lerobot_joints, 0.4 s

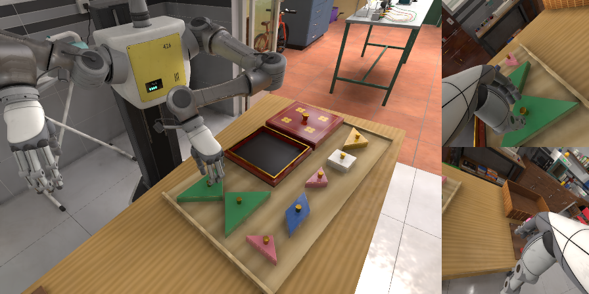R joints 46 131 -44 126 -86 52 -130, 414 -455 242, 0 0 -100, 93 -37 0, 104, tips 9 -10 133, 25 112 135, 6 113 135, -11 113 131. L joints 82 17 -80 112 45 -100 108, 546 -140 77, 1 1 -100, -100 0 -1, 31, tips 15 -27 134, 26 -74 136, 7 -74 135, -11 -43 71. Torso joints 599. Camera 976 -447 609, -59 50 -63, 67 74 -5
{"right_j1.pos": 45.9, "right_j2.pos": 131.0, "right_j3.pos": -43.7, "right_j4.pos": 126.5, "right_j5.pos": -85.6, "right_j6.pos": 51.7, "right_j7.pos": -130.0, "right_grip.pos": 100, "right_thumb_x.pos": 8.8, "right_thumb_y.pos": -10.0, "right_thumb_z.pos": 133.1, "right_index_x.pos": 24.9, "right_index_y.pos": 112.3, "right_index_z.pos": 134.9, "right_middle_x.pos": 6.5, "right_middle_y.pos": 112.7, "right_middle_z.pos": 135.3, "right_ring_x.pos": -11.4, "right_ring_y.pos": 113.1, "right_ring_z.pos": 131.3, "left_j1.pos": 82.0, "left_j2.pos": 17.0, "left_j3.pos": -79.6, "left_j4.pos": 112.0, "left_j5.pos": 45.0, "left_j6.pos": -99.6, "left_j7.pos": 108.4, "left_grip.pos": 30, "left_thumb_x.pos": 14.7, "left_thumb_y.pos": -26.9, "left_thumb_z.pos": 133.8, "left_index_x.pos": 25.7, "left_index_y.pos": -73.9, "left_index_z.pos": 135.5, "left_middle_x.pos": 7.3, "left_middle_y.pos": -74.2, "left_middle_z.pos": 135.3, "left_ring_x.pos": -11.0, "left_ring_y.pos": -43.0, "left_ring_z.pos": 71.1, "t1.pos": 599.3}

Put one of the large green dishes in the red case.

{"right_j1.pos": 45.9, "right_j2.pos": 131.0, "right_j3.pos": -43.7, "right_j4.pos": 126.4, "right_j5.pos": -85.5, "right_j6.pos": 51.7, "right_j7.pos": -130.0, "right_grip.pos": 100, "right_thumb_x.pos": 8.8, "right_thumb_y.pos": -9.9, "right_thumb_z.pos": 133.1, "right_index_x.pos": 24.9, "right_index_y.pos": 112.2, "right_index_z.pos": 134.9, "right_middle_x.pos": 6.5, "right_middle_y.pos": 112.7, "right_middle_z.pos": 135.4, "right_ring_x.pos": -11.4, "right_ring_y.pos": 113.0, "right_ring_z.pos": 131.4, "left_j1.pos": 80.9, "left_j2.pos": 16.5, "left_j3.pos": -82.0, "left_j4.pos": 111.1, "left_j5.pos": 43.4, "left_j6.pos": -98.3, "left_j7.pos": 109.7, "left_grip.pos": 19, "left_thumb_x.pos": 15.9, "left_thumb_y.pos": -32.0, "left_thumb_z.pos": 134.0, "left_index_x.pos": 25.7, "left_index_y.pos": -65.9, "left_index_z.pos": 135.6, "left_middle_x.pos": 6.6, "left_middle_y.pos": -67.2, "left_middle_z.pos": 135.4, "left_ring_x.pos": -10.7, "left_ring_y.pos": -43.0, "left_ring_z.pos": 71.6, "t1.pos": 599.2}
